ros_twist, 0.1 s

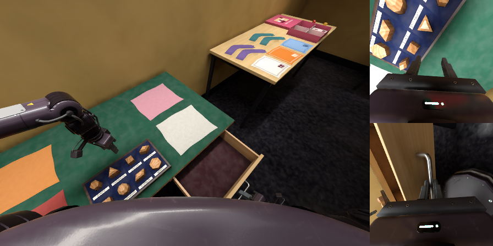R 223 -311 707, 53 48 -69, -51 -47 -72, 10. L 380 349 943, 0 0 -100, 30 95 0, 53. Base. Head 0 54. Camera 127 0 1507, 58 0 -82, 0 -100 0

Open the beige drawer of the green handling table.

right_twist: {linear: {x: -0.017, y: -0.021, z: 0.000}, angular: {x: 0.00, y: 0.00, z: 0.00}}
right_gripper: {position: 0.000}
left_twist: {linear: {x: 0.000, y: 0.000, z: 0.000}, angular: {x: 0.00, y: 0.00, z: 0.00}}
left_gripper: {position: 0.053}
cmd_vel: {linear: {x: 0.000, y: 0.000}, angular: {z: 0.00}}
head: {pan: 0.00, tilt: 0.00}
